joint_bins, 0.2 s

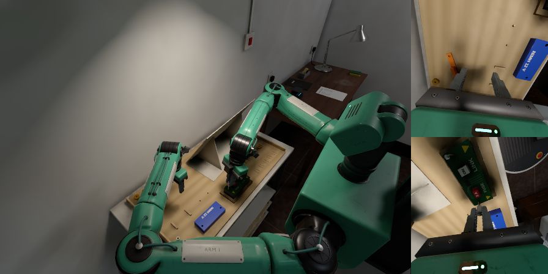R joints 97 19 -96 120 -91 75 29, 423 38 109, 6 17 -98, -95 31 0, 12. L joints 100 44 -99 102 96 -86 -35, 587 212 126, 0 0 -100, -100 5 0, 57. Torso joints 527. Camera 137 567 882, 47 -59 -65, -79 -62 -1

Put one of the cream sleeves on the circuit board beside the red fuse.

125 128 125 128 123 126 129 18 128 128 128 128 128 128 128 133 128
